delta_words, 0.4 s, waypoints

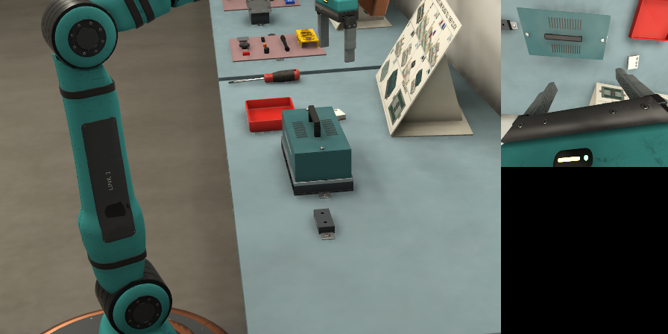R 155 531 1667, 0 100 0, -36 0 93, 110. Base. Camera 782, -2 43 90, 100 5 0

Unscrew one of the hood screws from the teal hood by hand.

R left 17 down 17 away 13 cw 46 close 40
